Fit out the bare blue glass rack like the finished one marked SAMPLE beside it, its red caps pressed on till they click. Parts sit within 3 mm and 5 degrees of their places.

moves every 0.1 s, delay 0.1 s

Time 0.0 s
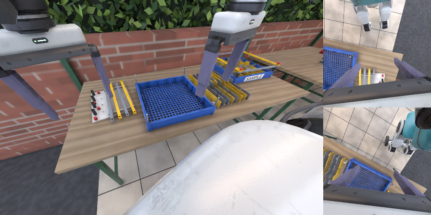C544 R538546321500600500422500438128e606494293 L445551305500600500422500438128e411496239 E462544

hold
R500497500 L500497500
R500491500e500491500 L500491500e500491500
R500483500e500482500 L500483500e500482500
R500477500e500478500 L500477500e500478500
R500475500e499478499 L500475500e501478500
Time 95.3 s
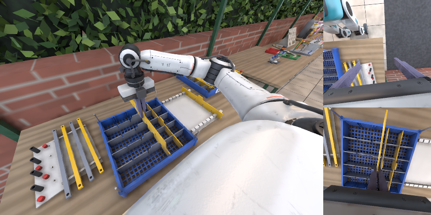C544 R473597333503600497583499556003e547543340 L382567227500600500422500438128e383525156 E462544

R483532487
R494525495
R499517500
R500511500
R500506501
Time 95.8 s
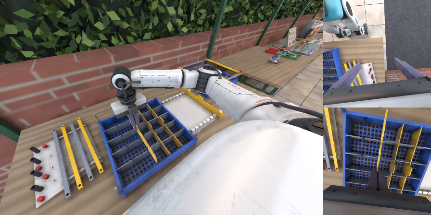C544 R467612328502600497583500556003e539550338 L382567227500600500422500438128e383525156 E462544

R500503501
R500501500
hold
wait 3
R500502500500501500500
R500505501
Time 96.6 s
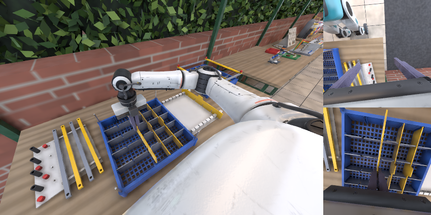C544 R467613328502600497583500556003e540551338 L382567227500600500422500438128e383525156 E462544

R500508501
R500508500
R499505501
R498503502
R499505501501500501500
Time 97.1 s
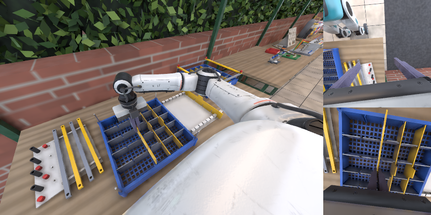C544 R466616329502600497584500555003e540552338 L382567227500600500422500438128e383525156 E462544

R500507500503500502500
R501507499
R501508500
R501513499
R500517499
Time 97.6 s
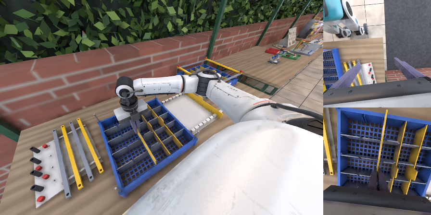C544 R466620329501600500584500555003e541554338 L382567227500600500422500438128e383525156 E462544

R500518500
R500517500
R500511500
R500506500
hold
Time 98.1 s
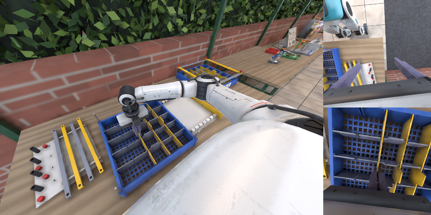C544 R466629329501600499584500555003e541558337 L382567227500600500422500438128e383525156 E462544

hold
hold
R500501500499500500519
hold
hold
hold
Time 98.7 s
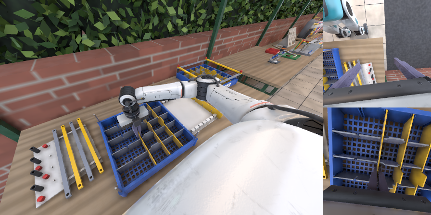C544 R466629329500600500584500555003e541558337 L381567227500600500422500438128e383525156 E462544

hold
hold
R500495499
R500487500
R501473501
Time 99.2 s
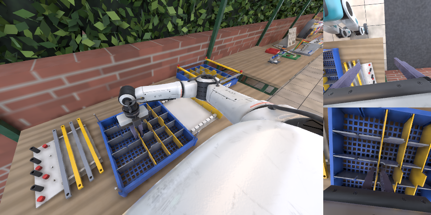C544 R466628329500600499584500555022e541558337 L382567227500600500422500438128e383525156 E462544

R503459502
R513456510
R529465521
R542478530
R549492535
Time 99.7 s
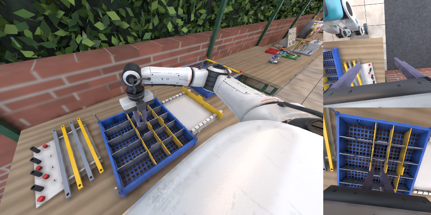C544 R475608335500600499584500555022e548549339 L382567227500600500422500438128e383525156 E462544

R552500537500499499500
R552502537
R552502537
R552502538
R552502538e536490486
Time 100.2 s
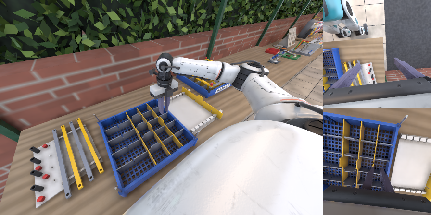C544 R504608356500600499583500556022e573546335 L382567227500600500422500438128e383525156 E462544

R552502537
R552502537
R552502538501499500500
R552502538
R552501537
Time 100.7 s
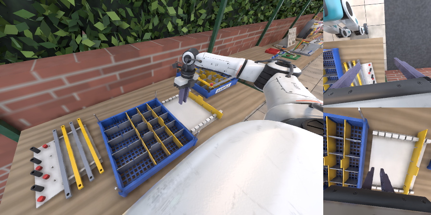C544 R533609376500600499583501556022e589542328 L382567227500600500422500438128e383525156 E462544

R552501537
R552501537
R549505535
R544511532
R532516524501499499500
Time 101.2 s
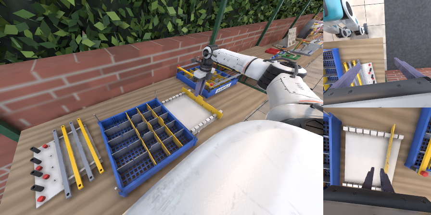C544 R561611396499600499583501556022e591542327 L382567227500600500422500438128e383525156 E462544

R516518513
R505515505
hold
hold
R499500500
